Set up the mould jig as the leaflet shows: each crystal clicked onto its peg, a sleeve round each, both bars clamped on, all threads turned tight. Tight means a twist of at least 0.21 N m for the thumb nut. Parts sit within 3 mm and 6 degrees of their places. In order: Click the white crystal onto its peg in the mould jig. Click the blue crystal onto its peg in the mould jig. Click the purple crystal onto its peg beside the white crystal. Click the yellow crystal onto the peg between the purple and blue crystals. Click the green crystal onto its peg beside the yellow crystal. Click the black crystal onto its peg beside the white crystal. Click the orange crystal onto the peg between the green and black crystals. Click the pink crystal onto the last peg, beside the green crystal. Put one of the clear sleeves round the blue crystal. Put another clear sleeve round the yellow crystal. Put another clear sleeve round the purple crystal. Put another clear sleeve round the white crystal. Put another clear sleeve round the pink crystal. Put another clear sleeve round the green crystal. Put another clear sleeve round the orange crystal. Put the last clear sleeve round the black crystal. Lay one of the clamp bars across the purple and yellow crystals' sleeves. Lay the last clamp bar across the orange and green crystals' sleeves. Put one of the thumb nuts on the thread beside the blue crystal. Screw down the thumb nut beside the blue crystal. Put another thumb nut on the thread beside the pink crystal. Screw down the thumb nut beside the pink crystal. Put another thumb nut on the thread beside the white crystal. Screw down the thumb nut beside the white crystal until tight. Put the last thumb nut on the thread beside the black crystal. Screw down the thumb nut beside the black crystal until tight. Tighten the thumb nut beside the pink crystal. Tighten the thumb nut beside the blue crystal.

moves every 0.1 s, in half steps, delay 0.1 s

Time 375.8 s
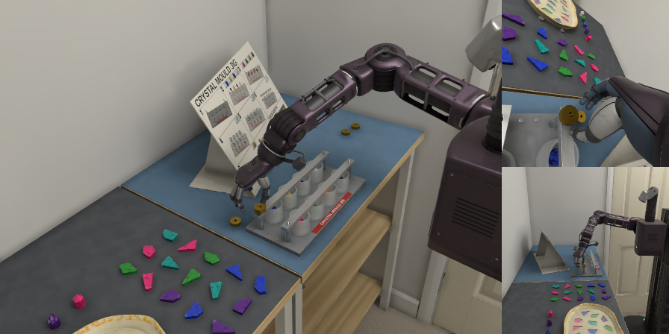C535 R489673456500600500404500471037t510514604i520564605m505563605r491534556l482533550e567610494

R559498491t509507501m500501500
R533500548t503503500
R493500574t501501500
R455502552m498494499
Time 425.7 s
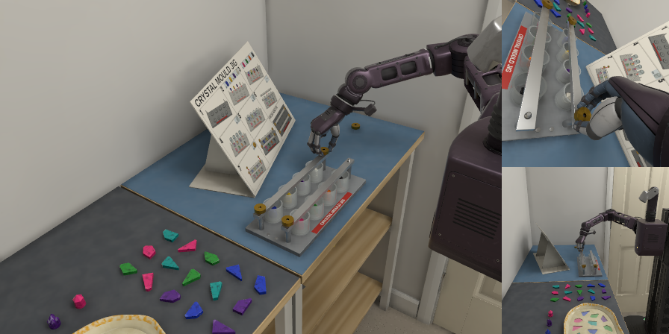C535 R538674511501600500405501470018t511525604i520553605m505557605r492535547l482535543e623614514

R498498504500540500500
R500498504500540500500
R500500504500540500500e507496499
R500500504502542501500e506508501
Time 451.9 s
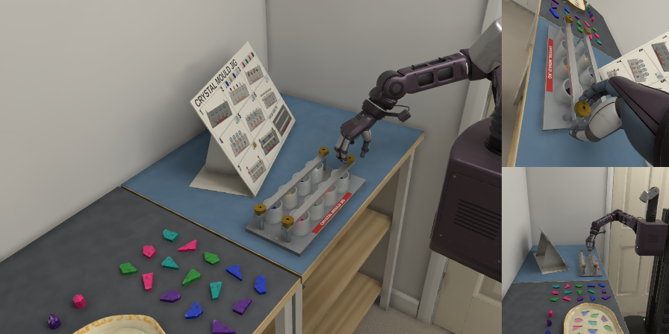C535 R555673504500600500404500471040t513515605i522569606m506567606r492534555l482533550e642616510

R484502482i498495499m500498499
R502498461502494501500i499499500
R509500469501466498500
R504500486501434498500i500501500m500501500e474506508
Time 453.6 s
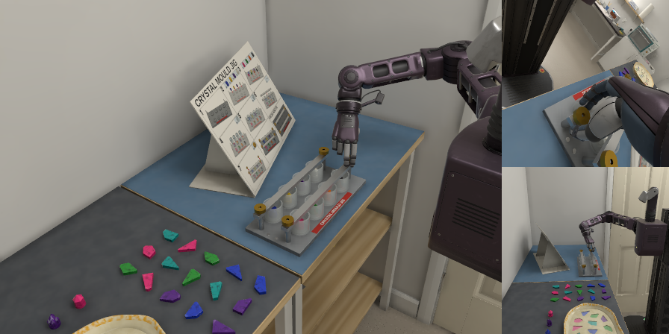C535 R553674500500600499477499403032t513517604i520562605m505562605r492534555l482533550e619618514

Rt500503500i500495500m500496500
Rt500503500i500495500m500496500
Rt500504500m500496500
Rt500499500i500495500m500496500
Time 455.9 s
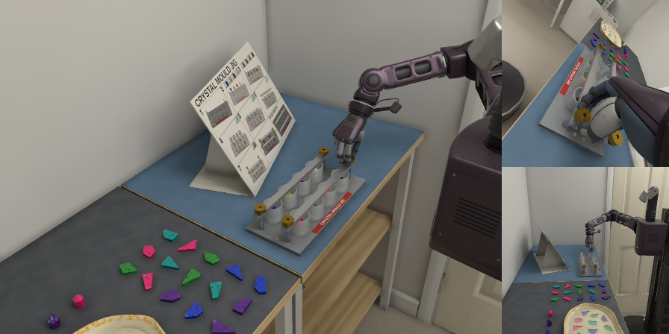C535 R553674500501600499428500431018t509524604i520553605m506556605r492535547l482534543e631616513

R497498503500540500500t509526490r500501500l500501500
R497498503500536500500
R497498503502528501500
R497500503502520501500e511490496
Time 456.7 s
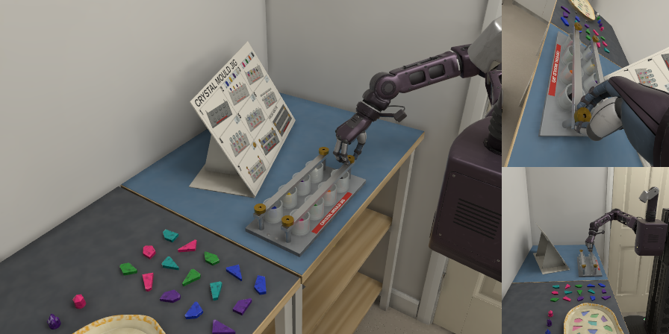C535 R553674500500600499408500460018t510524604i520553605m506557605r492536547l482535543e637614511

R498500504500514500500
R498498505501516498500t510525490m499485494
R498498505503516499500
R498500505502514501500
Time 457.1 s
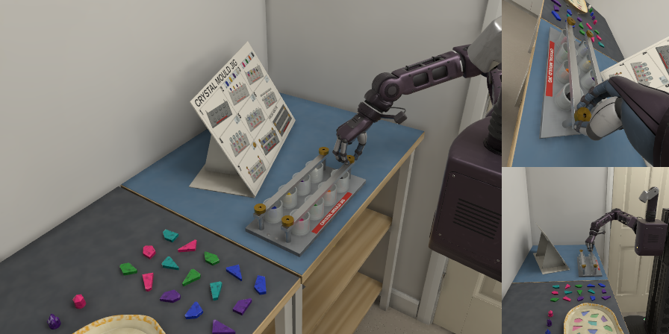C535 R553674499500600499405500469018t511524604i520553605m506557605r492536547l482535543e638614511

R498500505500514500500e509510500
R498500505500514500500
R498500505501516498500
R498500505503516499500
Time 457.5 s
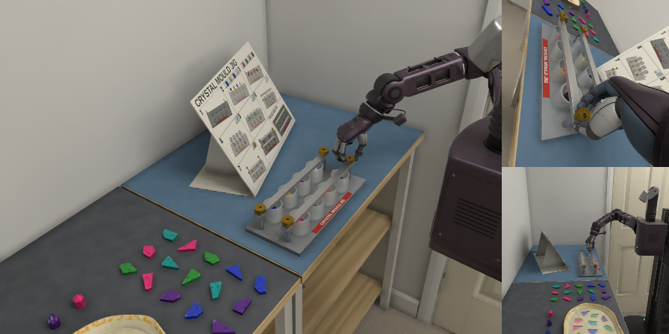C535 R553674499500600499403500478018t512524604i520553605m506557605r492536547l482535543e640615511

R498500505502516501500
R498500505500516500500
R498500505500516500500
R498500505503514499500
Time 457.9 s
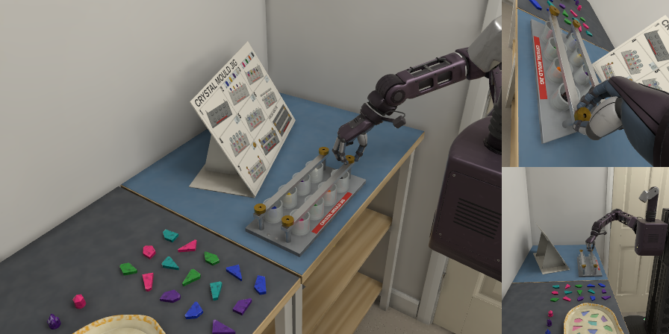C535 R553674499500600499401500487018t512524604i520552605m506557605r492536547l482535543e640615511

R499500506503514499500
R499500506500516500500
R499500506500516500500
R499500506501516498500
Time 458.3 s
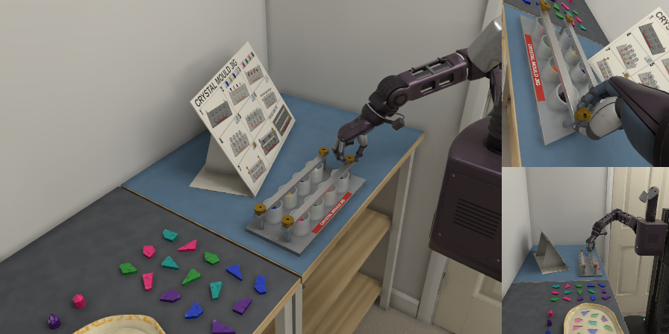C535 R553674499499600499400499497018t512524604i520552605m506558605r492536547l482535543e641615511

R498500499500498500500t509525490m498483493
hold
R499500502
hold
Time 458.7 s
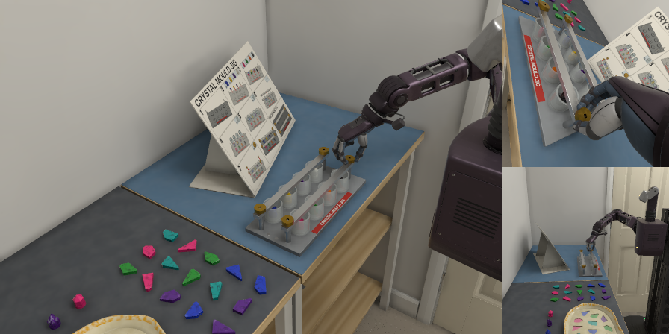C535 R553674499499600498400499496018t512524604i520552605m505557605r492536547l482535543e641615511

hold
Rt508521493i498491497m500487495
Rt503508498i499497499m500495498
Rt500499500i500501500m500501500
Rt500497500i500503500m499503500
Rt501495500i500505500m499505500
Rt501492500i500510500m500508500r500500502l500500502
Ri500511500m500505500r500500503l500498504
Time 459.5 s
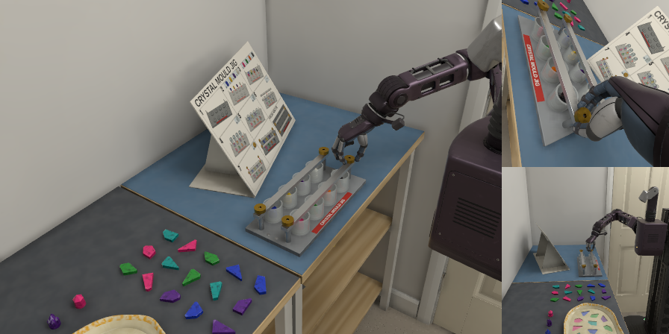C535 R553674499499600499400499497025t512521604i520556605m505560605r492536547l482535543e641615511

Rt500496500i500508500m500501500r500499503l501497504
Ri500502500r500498505l501498504
Rr500499503l500500502
Ri500498500r500500503l500500502
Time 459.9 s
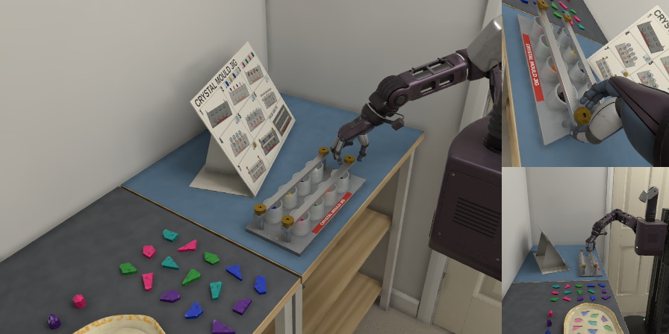C535 R553674500499600499400499497038t512515604i520566605m505564605r492535551l482533547e641615511

Rr500500502
Rl500500501
R499496497l500500501
R495474491500496500500r500499501
R487450481500488500500
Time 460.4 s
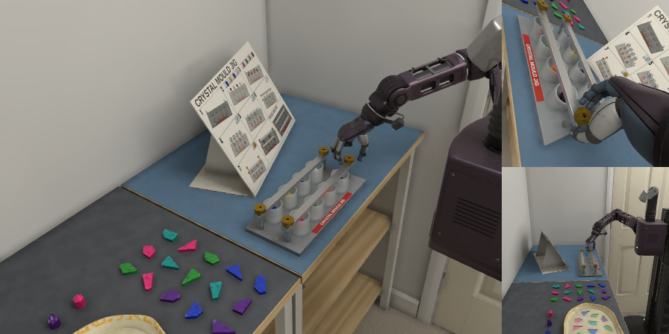C535 R553673499499600499400499497037t512515604i520564605m505564605r492534554l482533549e641615511

R468444459501482498500
R448454435501480498500
R434472418500478500500e415458508
R432490412500478500500
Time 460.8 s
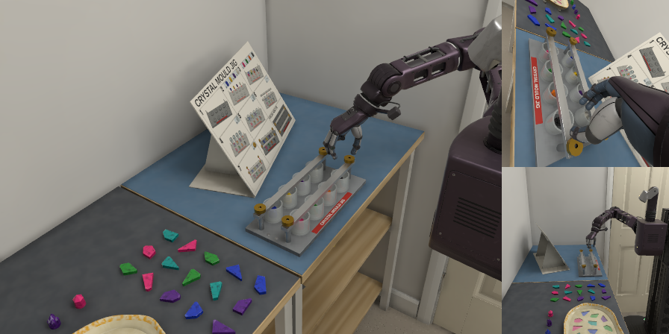C535 R545663489500600499401500484037t512515604i520564605m505564605r492534555l482533550e633609512

R432498412500478500500
R432500412500478500500
R431500410500478500500e392482486
R431498410501480503500e394480477
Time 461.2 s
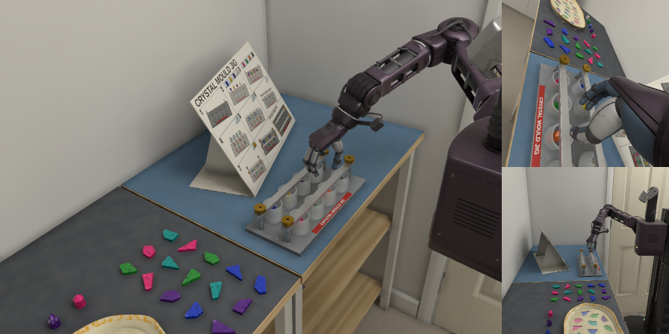C535 R531662471501600499405501468037t512515604i520564605m505564605r492534555l482533550e612603512

R431500410501478503500
R433502411500478500500
R435510416500478500500
R440518423499480502500
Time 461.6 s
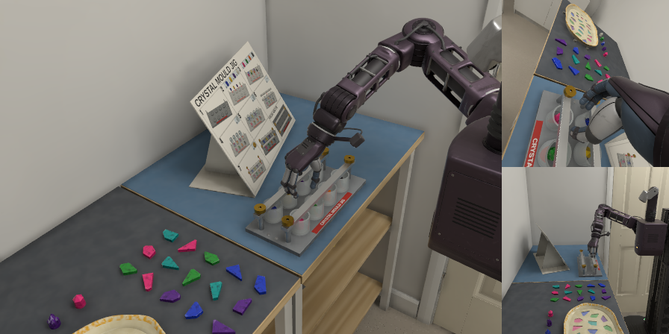C535 R517663453501600500411501454037t512515604i520564605m505564605r492534555l482533550e589601505

R457530444499484502500e435518469
R475538467501488503500
R491528487
hold
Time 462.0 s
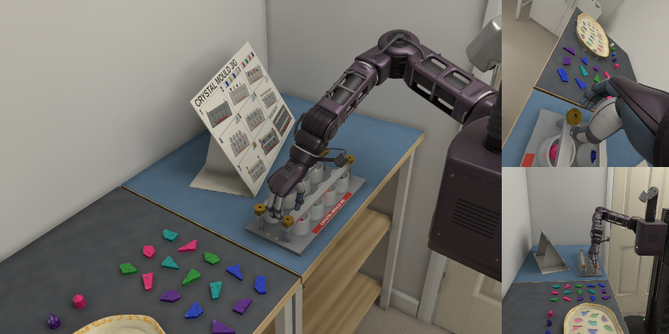C535 R509669443501600501417501444037t512515604i520564605m505564605r492534555l482533550e575604499

R500502500500500500500
R501500498
hold
R501500498
R501508498
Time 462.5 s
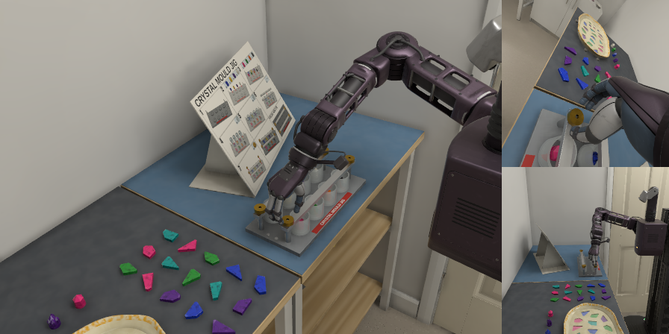C535 R509670443500600500417500444037t512515604i520564605m505564605r492534555l482533550e575605499

R501518498
R502520496
R501514498500496500500
R499508497500472500500
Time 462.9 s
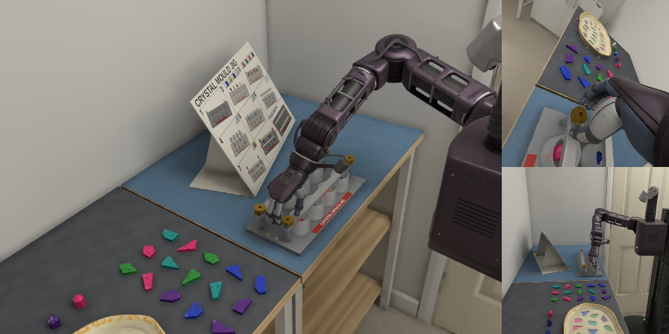C535 R509673443500600500417501444037t512515604i520564605m505564605r492534555l482533550e574607499

R499502497500444500500
R499500497500424500500e490580507
R500500500500410500500
R501500498500412500500
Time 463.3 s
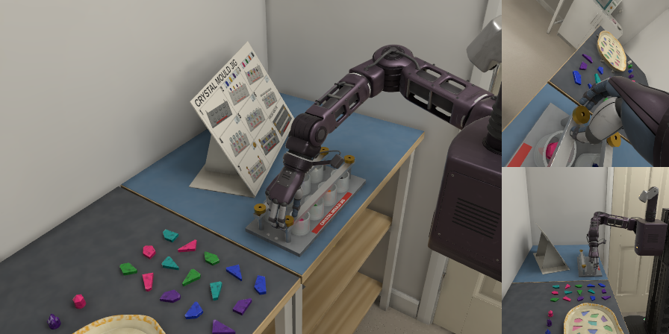C535 R509674443501600501440501420037t512515604i520564605m505564605r492534555l482533550e573616500

R500498496499444502500
R500500496500480500500
hold
hold
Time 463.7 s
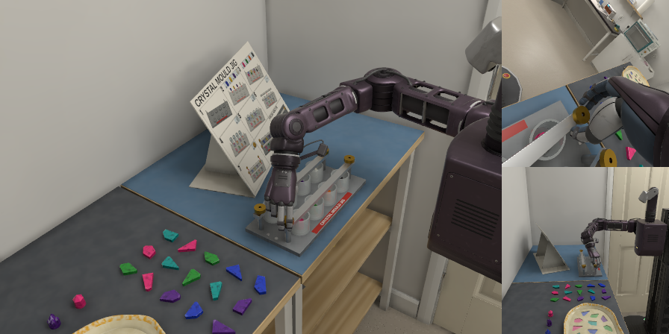C535 R509674443500600500478500403037t512515604i520564605m505564605r492534555l482533550e569625498

hold
Rt501502500i500498500m500497500
Rt501504500i500495500m500495500
Rm500495500
Rt500504500i500495500m500495500
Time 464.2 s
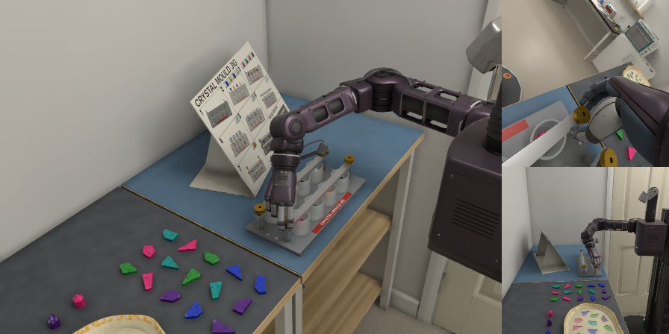C535 R509674443500600500477500403033t513516604i520562605m505562605r492534555l482533550e569625498

Rt500503500i500495500m500495500
Rt500503500m500495500
R501498498t500503500i500501500m500500499
Rt500503500
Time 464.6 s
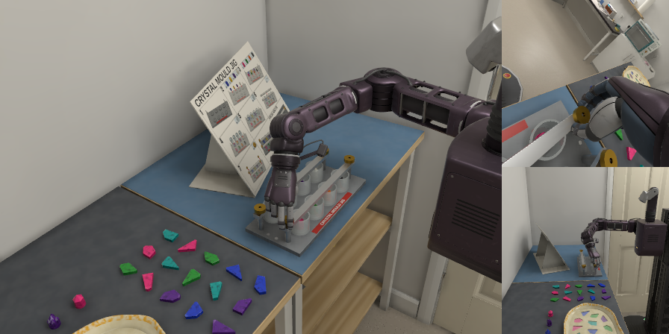C535 R509674443500600500477500403025t513520604i520557605m505557606r492534555l482533550e569625498

Rt500503500
Rt500504500
Rt500504500
Rt500504499i499497499m500498499
Rt501510497i499494498m500494498r500500498l501500498
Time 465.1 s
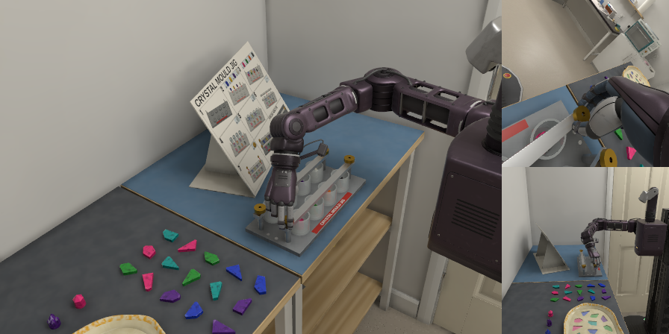C535 R509674443500600500477500403022t513524604i520558605m505558605r492534555l482533549e569625498

Rt501512496i499493498m500493498
Rt501514496i499492499m500492498r500500497
Rt502517494i499491498m500492497l501500498
Rr500500498
Rt502518494i499490498m500491497r500500498l500500498
Rr500500498l500500498
Rr500500498
hold
Rr500501498l500501498
R502500496
hold
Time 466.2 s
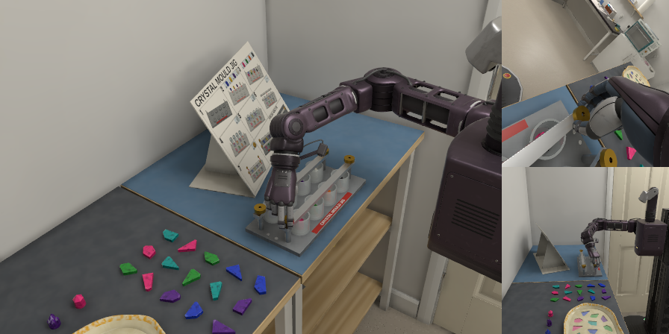C535 R509674443500600500477500403020t513524604i520557605m505557605r492534549l482533544e569625498

hold
R502500496500514500500r499501499l500501499
R502500496500530500500
R502498496500538500500t503521493i498490497m500491497
R501500498502540501500t505523491m500490496r500501499
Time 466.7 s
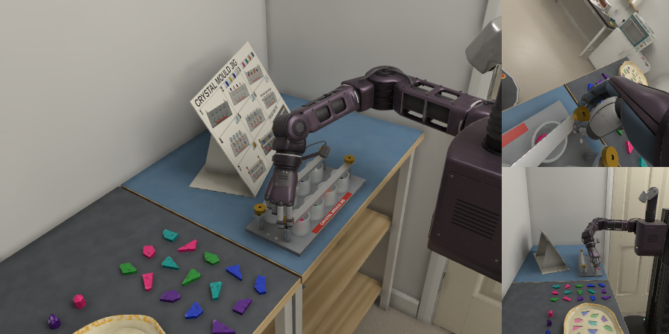C535 R509674443501600500468500405020t511524604i520556605m505557605r491535548l482535543e570624499

R499500497502540501500t507524491i498489497m500489496e514468508
R498500499502538501500t509526489i498488496m499487495
R498500499500538500500t511526489
R498500499500538500500e505462498
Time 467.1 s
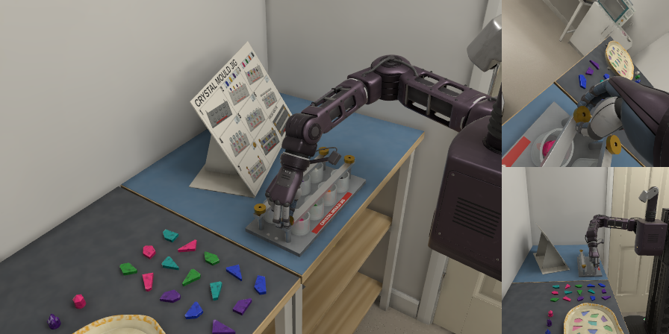C535 R509674443500600501443501418019t507525603i521555605m506557605r492536547l482535542e573618501

R498498499500530500500t513526489
R498498499500520500500
R498498499500516500500
R498500499500516500500
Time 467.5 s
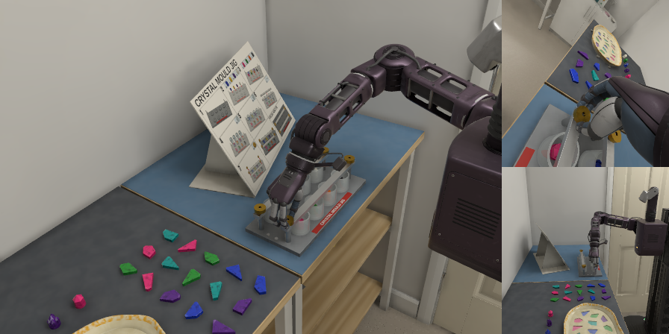C535 R509674443500600500427500431019t508525603i521555605m505557605r492536547l482535542e574613500

R496500500502514501500
R495500502502514501500t506525490m500485494
R497500503500514500500
R497500503500514500500
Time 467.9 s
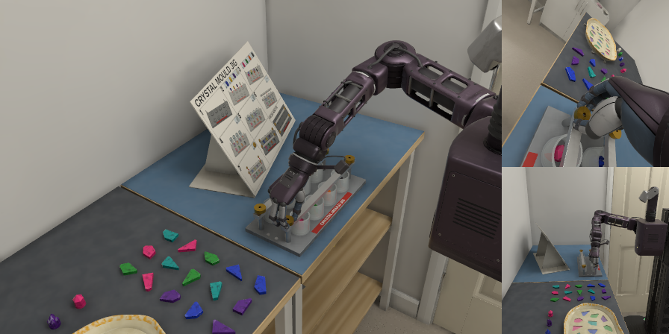C535 R509674442500600500421500438018t514526604i521554605m505558605r492536547l482535542e574611500

R497500503500514500500e498486495
R497500503501516498500
R497500503503516499500
R497500503502514501500
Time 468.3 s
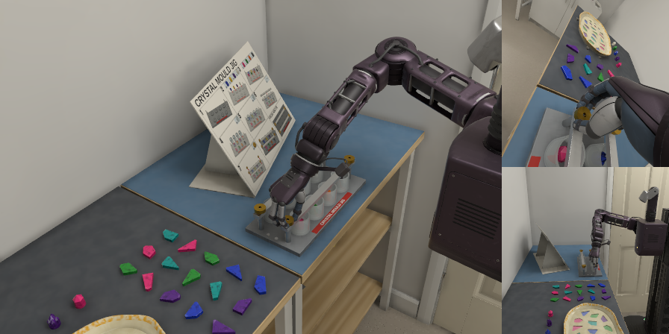C535 R509674442500600500416500446018t513525604i521554605m506558605r492536547l482535542e574608499

R496500505500514500500
R496500505500516500500
R496500505500516500500t509526489i497491497m498484493
R496500505502514501500
